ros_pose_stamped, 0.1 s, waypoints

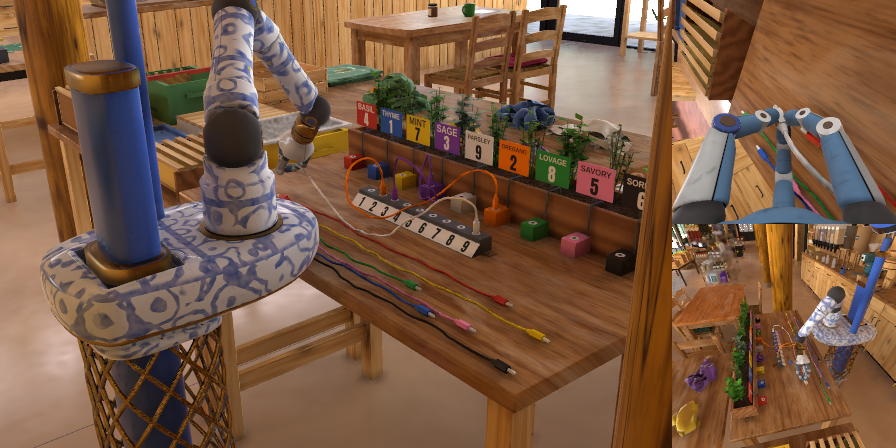R 417 436 897, 2 68 -73, -4 -73 -68, 6, tips 0 -15 144, 7 4 145, -10 5 145. Base. Camera -537 -1203 1505, 52 77 -38, 82 -57 -4
pose: {position: {x: 0.4175, y: 0.4357, z: 0.8973}, orientation: {x: -0.930, y: 0.022, z: -0.004, w: 0.368}}
gripper: {position: 0.0064}
thumb: {thumb_x: 0.0000, thumb_y: -0.0148, thumb_z: 0.1445}
index: {index_x: 0.0069, index_y: 0.0040, index_z: 0.1452}
middle: {middle_x: -0.0096, middle_y: 0.0049, middle_z: 0.1448}
base: {forward: 0.0000, left: 0.0000, turn_left: 0.000}

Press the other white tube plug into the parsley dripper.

pose: {position: {x: 0.4180, y: 0.4360, z: 0.9072}, orientation: {x: -0.939, y: 0.021, z: -0.005, w: 0.344}}
gripper: {position: 0.0375}
thumb: {thumb_x: 0.0000, thumb_y: 0.0148, thumb_z: 0.1232}
index: {index_x: -0.0295, index_y: -0.0171, index_z: 0.1064}
middle: {middle_x: 0.0278, middle_y: -0.0152, middle_z: 0.1072}
base: {forward: -0.0008, left: -0.0006, turn_left: -0.001}
